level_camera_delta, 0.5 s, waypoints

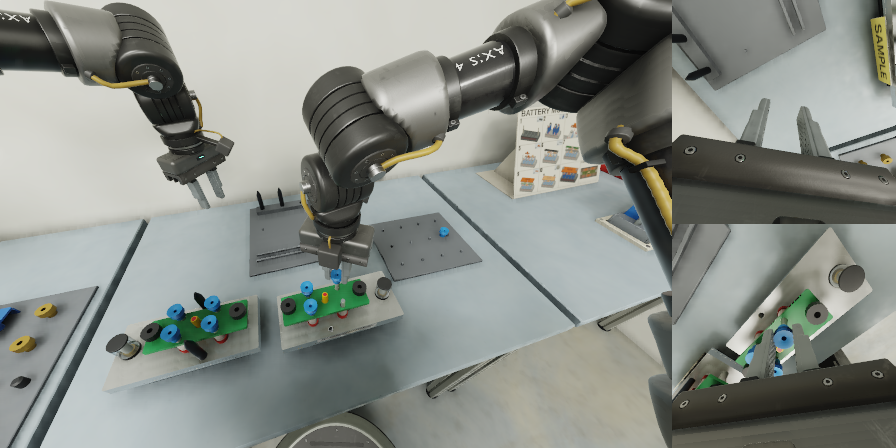R 2 359 245, 1 100 0, 95 -1 -30, 21. L -289 312 423, 0 100 0, -41 0 -91, 34. Base. Head 1 43. Camera 1352, 0 68 73, 100 0 0

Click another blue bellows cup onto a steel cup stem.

R501515501500500498479 L500500501 B500500500 E499500
